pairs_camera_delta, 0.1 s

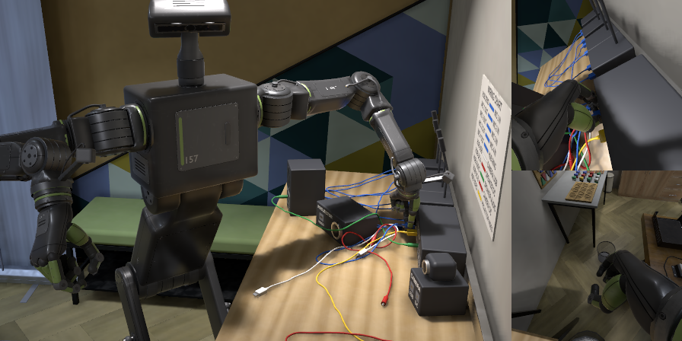R -269 182 965, 55 78 29, -33 53 -78, 8, tips 18 31 106, 18 64 108, 6 44 74, -10 40 66, -21 39 60. L 452 152 1725, 10 94 34, -8 34 -94, 8, tips 11 -33 124, 24 -54 126, 6 -58 126, -10 -43 56, -22 -41 51. Base. Camera 794, 0 -94 -35

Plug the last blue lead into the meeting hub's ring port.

R: position x=+1 y=+0 z=+0 rotation rx=+0.1 ry=+0.0 rz=+0.1 grip=-1 thumb thumb_x=+0 thumb_y=+0 thumb_z=+0 index index_x=+0 index_y=+0 index_z=+0 middle middle_x=+0 middle_y=+0 middle_z=+0 ring ring_x=+0 ring_y=+0 ring_z=+0 little little_x=+1 little_y=+0 little_z=-1 | L: position x=+7 y=+1 z=-3 rotation rx=-1.5 ry=+0.7 rz=-0.5 grip=-8 thumb thumb_x=+16 thumb_y=-58 thumb_z=-42 index index_x=-9 index_y=+30 index_z=-18 middle middle_x=-3 middle_y=+30 middle_z=-20 ring ring_x=+0 ring_y=+0 ring_z=+0 little little_x=+0 little_y=+0 little_z=+0 | base forward=+0 left=+0 turn_left=+0.0
